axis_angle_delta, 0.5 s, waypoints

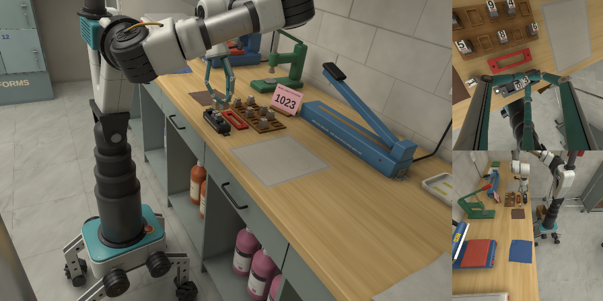R 385 -103 959, 6 -37 -93, -79 -59 18, 14, tips 0 -15 200, 7 4 197, -14 9 200. Base. Camera -201 -948 1424, 49 68 -55, 84 -54 8

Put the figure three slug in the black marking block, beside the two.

position: -3.0 -3.2 -1.8; rotation: -0.01 0.00 -1.00 13.1; gripper: 0.0; thumb: 0.0 0.8 -0.2; index: 0.0 -0.1 0.0; middle: 0.8 -0.9 -0.3
base: 0.0 0.0 0.0
